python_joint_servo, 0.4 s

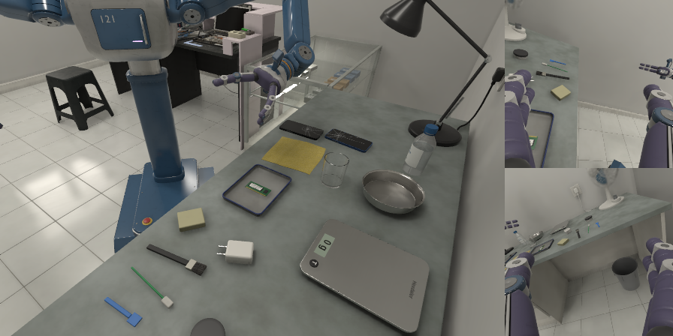R joints 129 61 101 69 -55 -50, 575 -311 951, 69 72 -11, 64 -67 -37, 126, tips 0 -75 146, 12 74 147, -12 74 147. L joints 147 66 98 42 -47 -22, 589 319 1033, 59 -79 -18, -72 -61 33, 126, tips 0 75 145, 12 -74 147, -12 -74 147. Torso joints 706. Camera 1218 226 1316, -77 15 -61, 18 98 2
right.servo_j([2.244, 1.064, 1.765, 1.204, -0.961, -0.864])
right.gripper.move(0.126)
right.move_thumb(0.000, -0.075, 0.146)
right.move_index(0.012, 0.074, 0.147)
right.move_middle(-0.012, 0.074, 0.147)
left.servo_j([2.564, 1.144, 1.716, 0.727, -0.828, -0.387])
left.gripper.move(0.126)
left.move_thumb(0.000, 0.075, 0.145)
left.move_index(0.012, -0.074, 0.147)
left.move_middle(-0.012, -0.074, 0.147)
torso.move(0.706)

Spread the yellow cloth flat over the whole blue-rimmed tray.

right.servo_j([2.242, 1.061, 1.766, 1.209, -0.963, -0.868])
left.servo_j([2.515, 1.043, 1.656, 0.435, -0.846, -0.475])
